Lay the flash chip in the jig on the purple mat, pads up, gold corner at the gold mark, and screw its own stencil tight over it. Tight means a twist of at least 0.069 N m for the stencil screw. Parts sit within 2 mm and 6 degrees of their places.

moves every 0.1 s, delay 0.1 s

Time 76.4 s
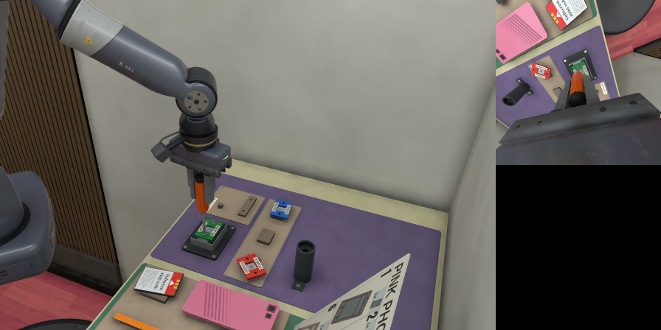C535 R481642432500600499418500557023e416529428

R501504500500546499500
R501504500500539499500
R501504499500530499500
R501504499500518499500
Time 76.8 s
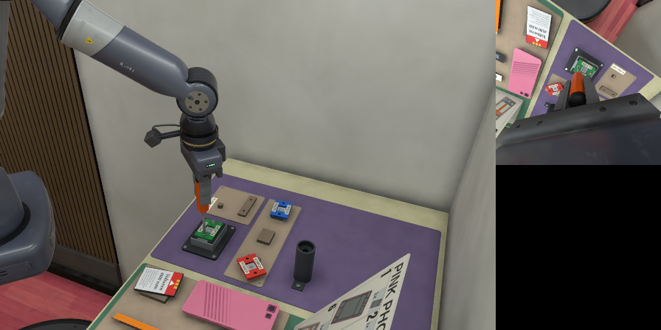C535 R481642432499600500465500594023e416529427

hold
hold
hold
R501504499500513499500
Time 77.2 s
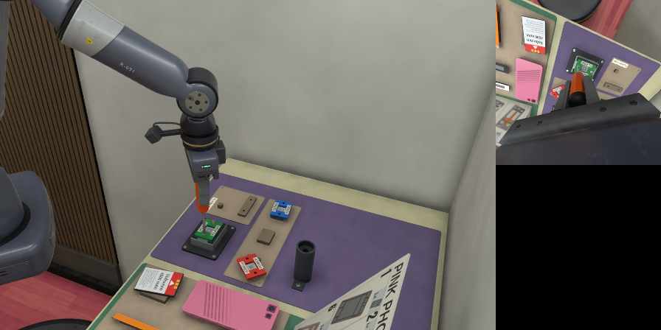C535 R481642432499600500475500597023e417530427

R500504499500527498500
R500504499500539498500
R501504499500546499500
R501504499500550499500
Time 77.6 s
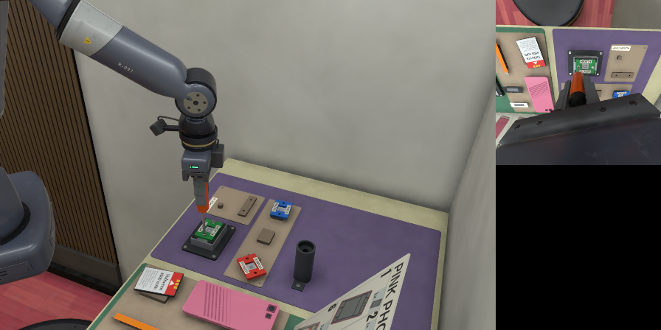C535 R481642432500600500518500598023e416529427

R501504499499551499500
R500504499499551499500
R500504499500549499500
R500504498500543499500
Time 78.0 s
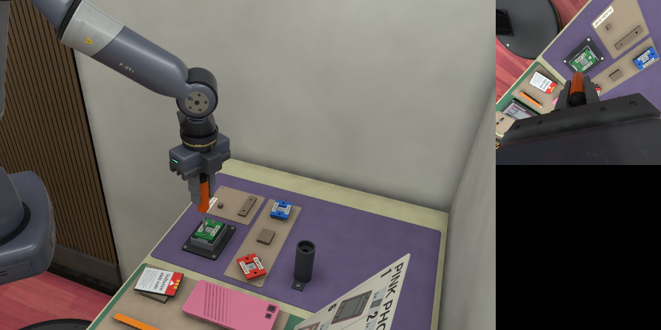C535 R481642432500600500579500561023e416529427

R500504499499533499500
R500504499499520499500
hold
hold
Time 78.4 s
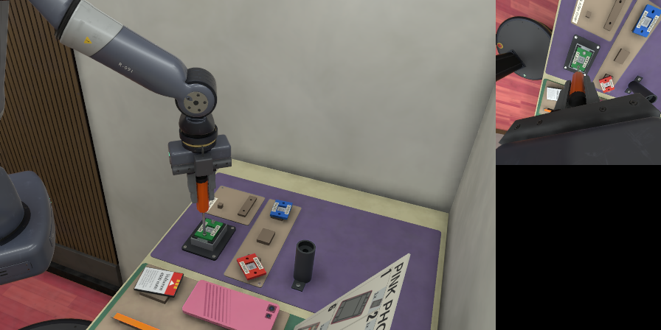C535 R481642432500600500597500526023e416529427

R500504499499514499500
R500504499499527499500
R500504498500539499500
R500505498500547499500
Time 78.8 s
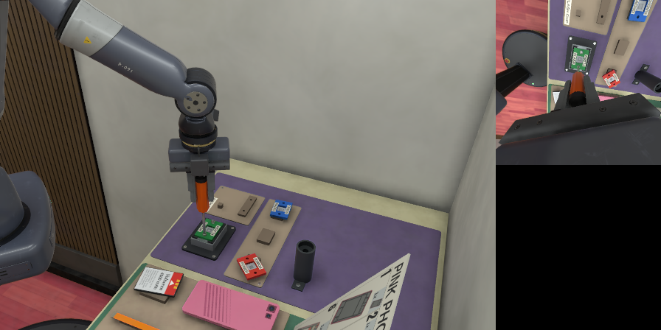C535 R481642432500600500600500501023e416529427

R500505499499551500500
R500505499499552500500
R499505499500552499500
R499505499500551499500
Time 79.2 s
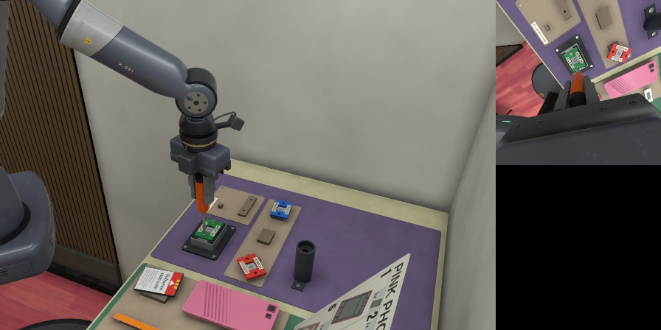C535 R481642432500600500575500434023e416529427

R499505499500545500500
R500505499500536500500
R500505500499522500500
hold
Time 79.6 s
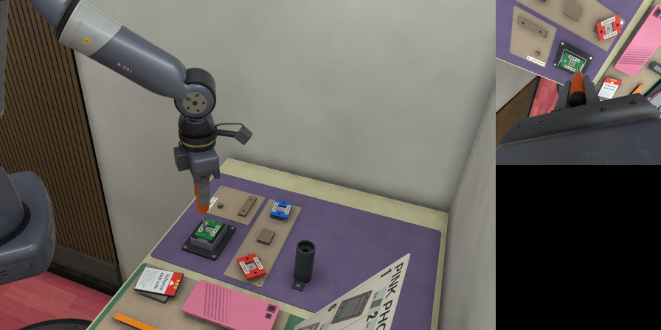C535 R481642432500600500530500405023e416529427

R499505499
hold
R499504499
R499501499500501500500
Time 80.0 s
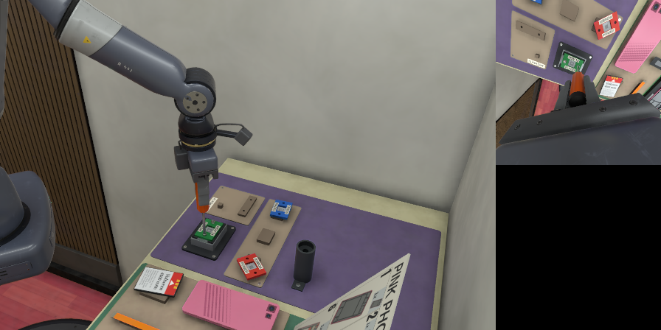C535 R480642432501600500528500404023e416529427

R499497499500498500500
R500491499500495500500
R500486500500489500500
R500489501500474500500
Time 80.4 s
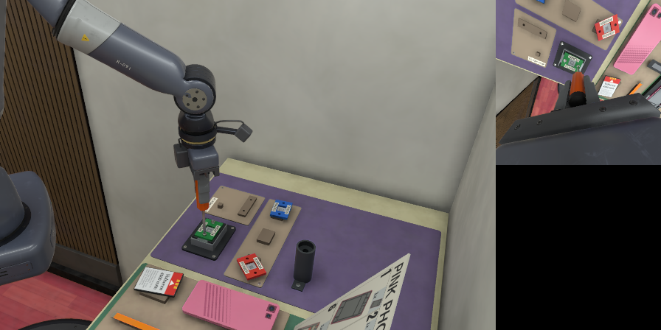C535 R481640432501600500534500406023e415529427

R500494502499460501500
R501497503499452501500
R501499503500449500500
R501500502500448500500
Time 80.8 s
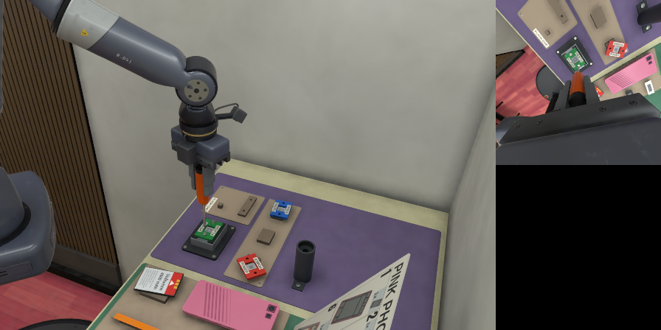C535 R481637433500600499581500442023e414528428

R501500502500448500500
R501499503500448501500
R501499503500448501500
R501500503500448500500
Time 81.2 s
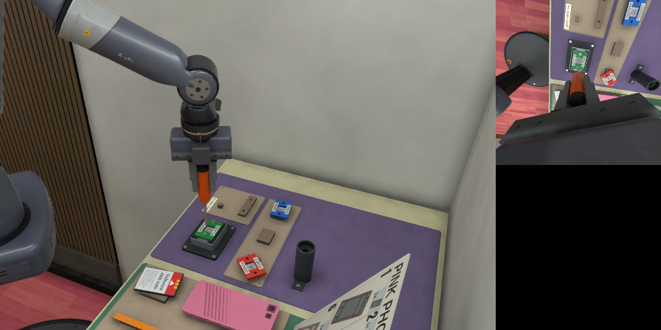C535 R482637434500600500599500516023e414528428

R501500503500448500500
R501500503500448500500
R501500503500448500500
R501500503500447500500
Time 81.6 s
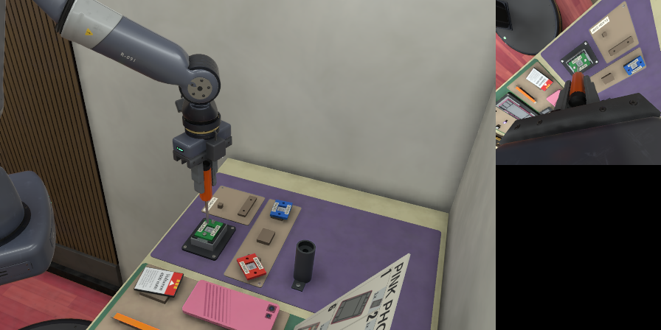C535 R482637436500600500559500581023e414528429

R501500503499447500500
R501499504499447500500
R501499504500448501500
R501500503500448501500
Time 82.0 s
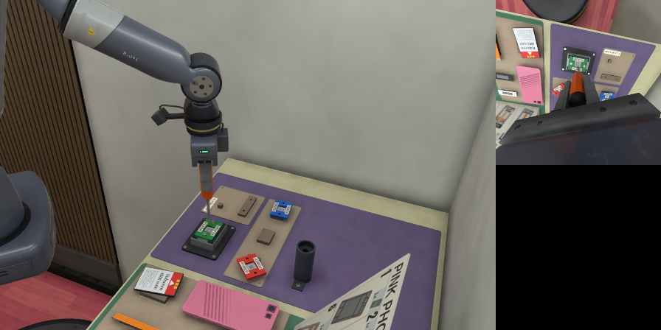C535 R483637438501600500483500599023e415529429

R500500503500449500500
R500499503500448500500
R500499503499448500500
R500500503499448500500
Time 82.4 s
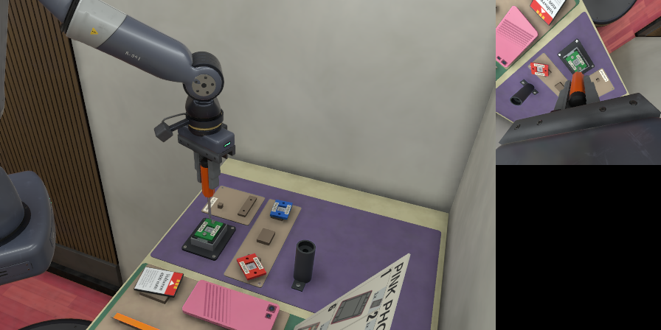C535 R483637439500600500419500559023e415529430

R500500503500448500500
R500500503500448500500
R500499503500447500500
R500499503499447500500
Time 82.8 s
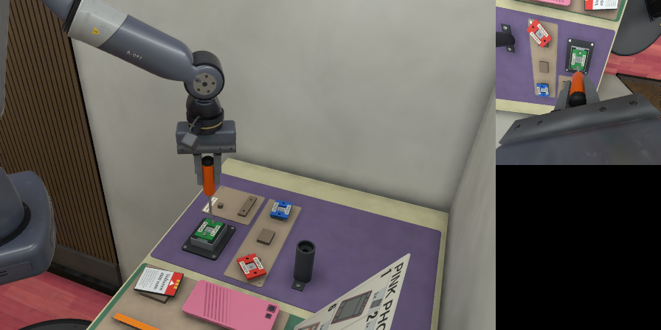C535 R483638440500600500401500485023e416529430

R501500503499449500500
R500500503500456501500
R500500502500463501500
R500501500500476500500
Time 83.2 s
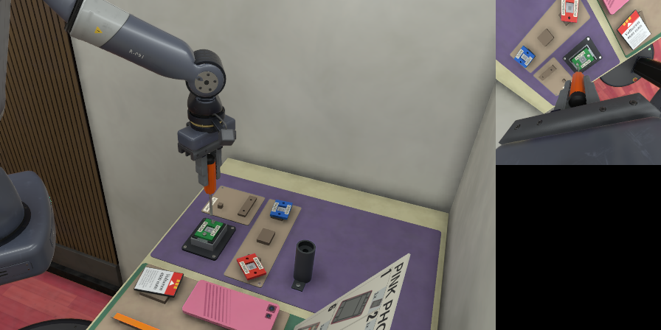C535 R484638442500600500435500424023e416530431

R500503500500489500500
R499502500500496500500
hold
hold
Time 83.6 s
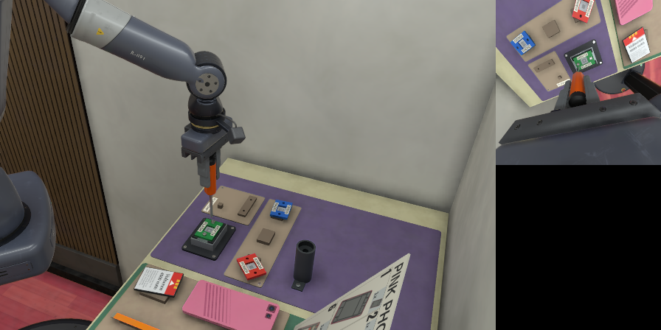C535 R484639442500600499449500414023e417530431

hold
R501502498
R502505497
R501506498
R500505499501500499500
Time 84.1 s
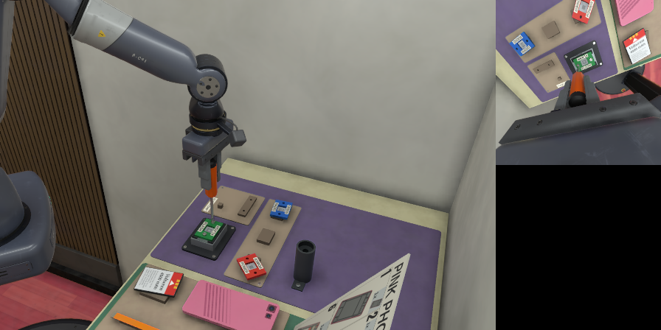C535 R484640442500600499449499414023e418530431

R500505499
R499505499
R499504500
hold
hold
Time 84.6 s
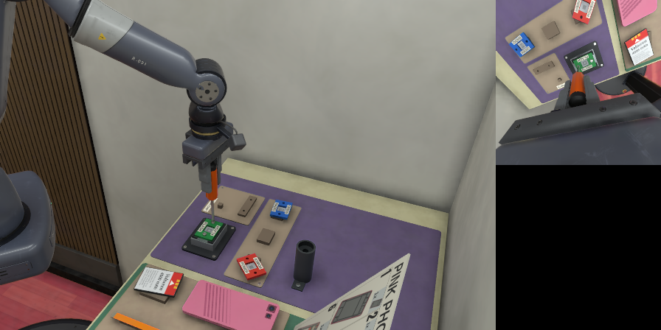C535 R484642441501600500449501414023e418531431

R499504500500513500500
R500504500500528500500
R500504500501540500500
R500504500501548500500
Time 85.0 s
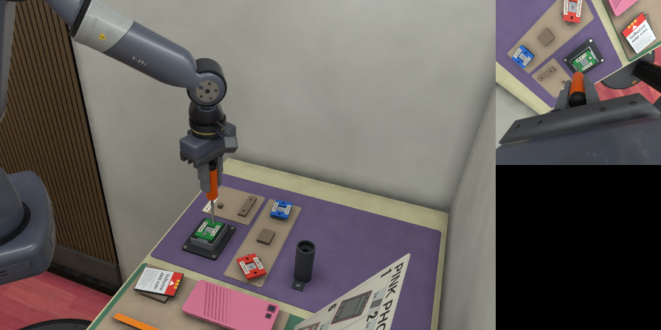C535 R484642441501600500427500431023e419531431

R500504501501552500500
R500504501501553500500
R500504501501553500500
R500504500501553499500
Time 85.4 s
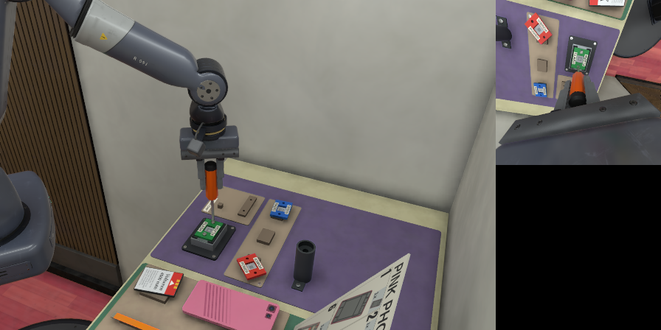C535 R485642441500600500400500501023e419531431

R500504500501553499500
R501504500501553499500
R501504500501553500500
R501504500501553499500
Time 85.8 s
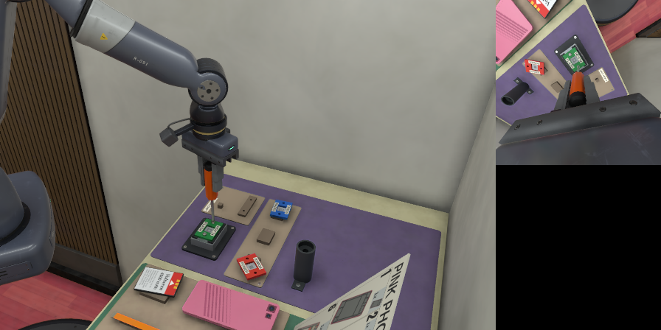C535 R485642442500600499430500571023e419531431

R500504500501553499500
R500504499501553499500
R501504499501553499500
R501504499500553499500
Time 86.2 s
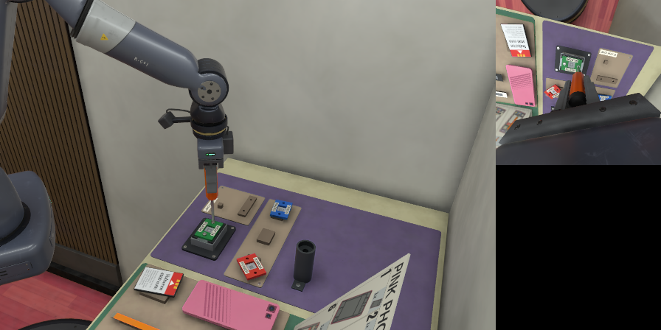C535 R485642441500600500501500600023e419531431

R500504499500554499500
R500504499500553499500
R500504499500553499500
R500504499500554499500
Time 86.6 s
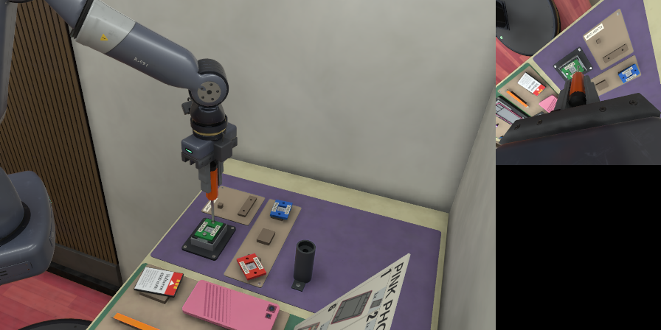C535 R485642441500600500571500570023e419531431

R500504499500553499500
R500504499500553499500
R500504499500553499500
R499504499500552499500
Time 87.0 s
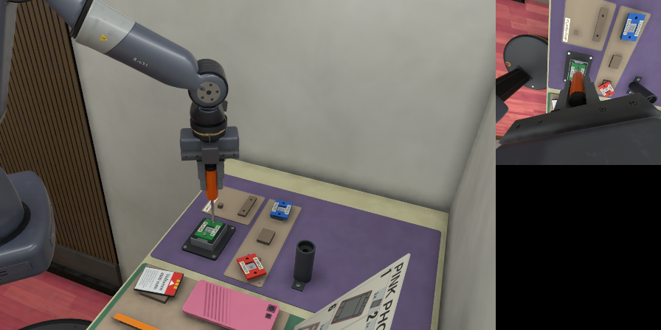C535 R485642441500600501600500499023e419531431

R499504499500544500500
R500504499499534500500
R500504499499520500500
hold
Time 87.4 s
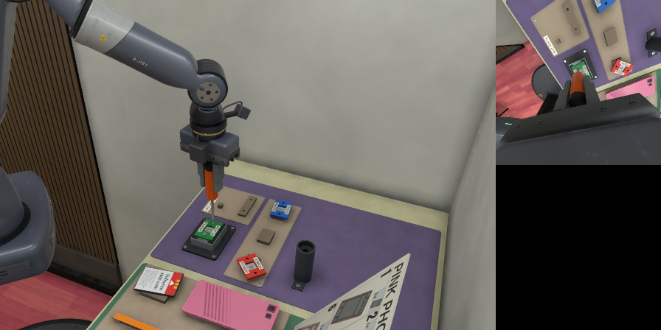C535 R485642441500600500583500444023e419531431

R499504499
hold
R499503499
R500500499500501500500
R500497499500499500500
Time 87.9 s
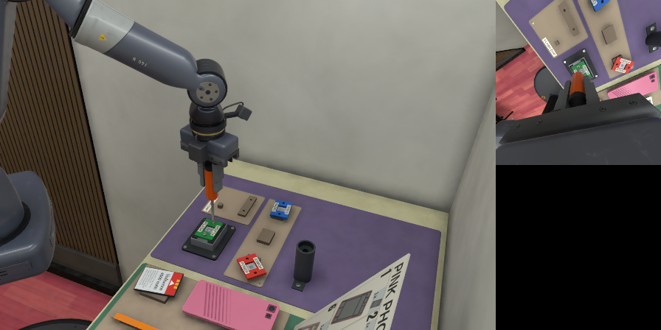C535 R485642441500600500581500442023e419531431

R500496499499487500500
R500497499499473499500
R499499500500460500500
R499499500500451500500
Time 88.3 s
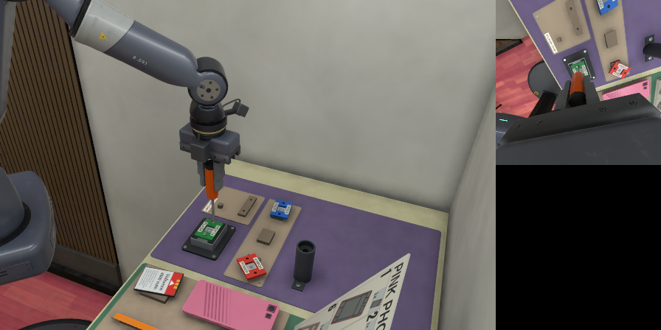C535 R485641441501600500591499459023e418531431

R500499500500447500500
R500499500499446500500
R500500500499445500500
R500500500500447500500
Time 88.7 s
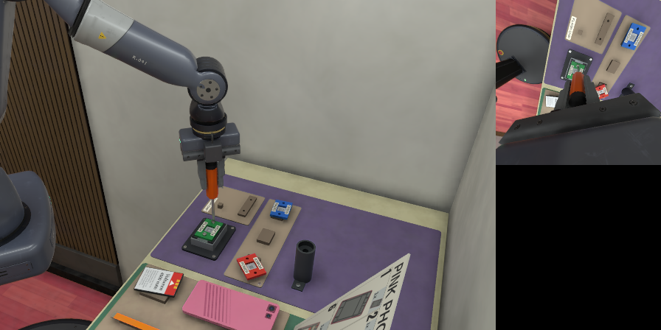C535 R485641441501600500594499534023e418531431

R500500499500447501500
R500499499499446500500
R499499500499446500500
R499499501500447500500
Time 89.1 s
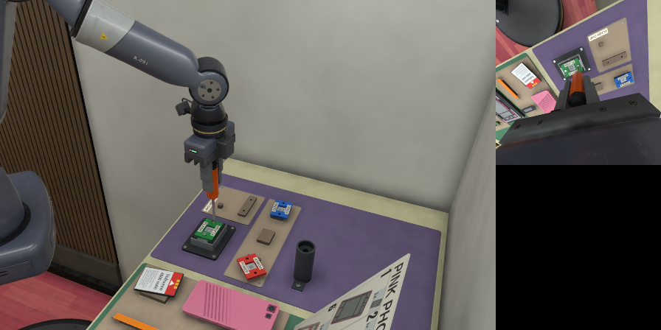C535 R485641441501600500541500591023e418531431

R499500500500447500500
R499500500499447500500
R499499500499446500500
R499499500500446500500
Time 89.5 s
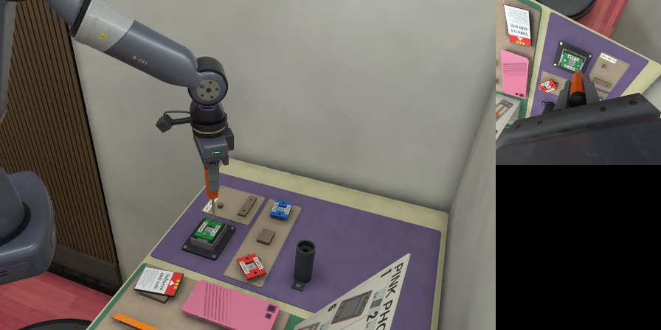C535 R485641442501600500463500593023e418531431

R499499500500446500500
R499500500499447500500
R499500500499447500500
R499500499499446500500
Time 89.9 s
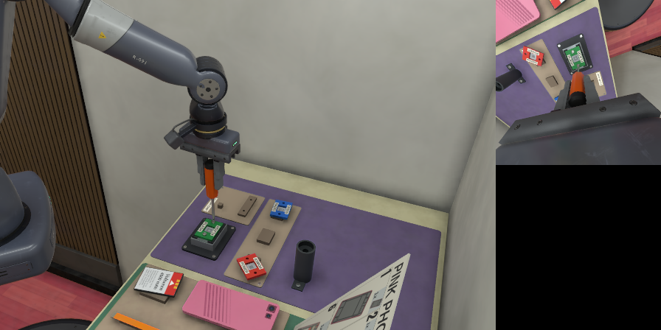C535 R485641442501600500407501537023e418531431

R499499499500445500500
R499499499500446500500
R499499499499446500500
R499499499499448500500
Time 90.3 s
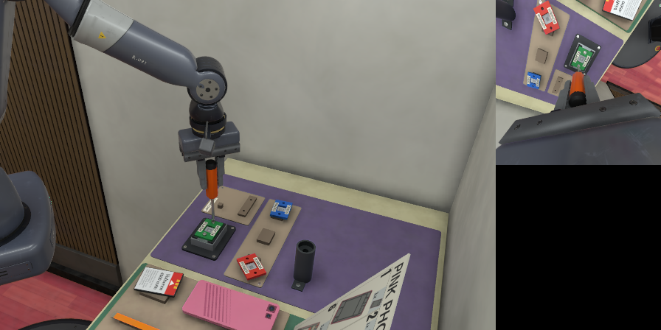C535 R485641442501600500409501458023e418531431

R499500500500456500500
R499500500500466500500
R499503499500480500500
R500506499500495500500
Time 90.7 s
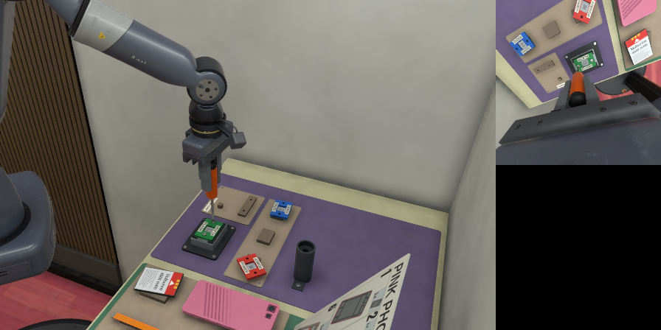C535 R484641442501600500454500411023e418531431

R500505500500513500500
R499505500500527500500
R499505500501540500500
R500504500501550500500
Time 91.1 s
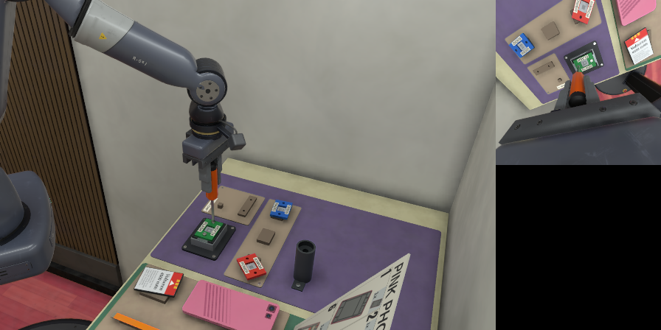C535 R484642441501600500443500418023e419531431

R500504501501555500500
R500504501501555500500
R500504501501555500500
R500504500501555500500
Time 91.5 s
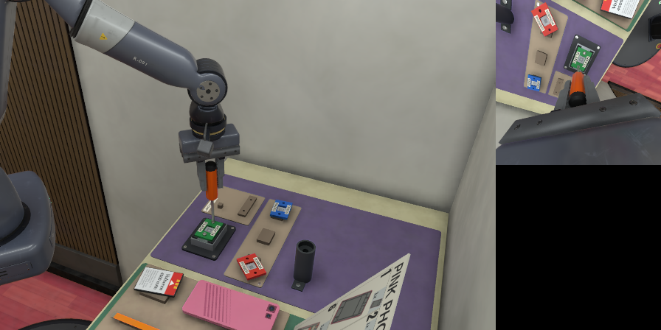C535 R485642442500600499402500481023e419531431

R500504500501555499500
R500504500501555499500
R501504500501555499500
R501504500501555499500
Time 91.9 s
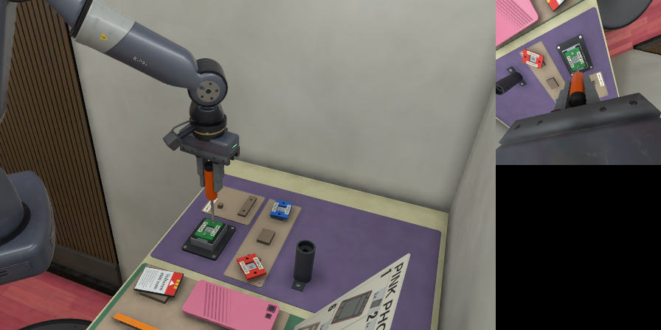C535 R485642442500600499418501558023e419531431

R501504500501555499500
R501504499501555499500
R501504499501555499500
R501504499501555499500
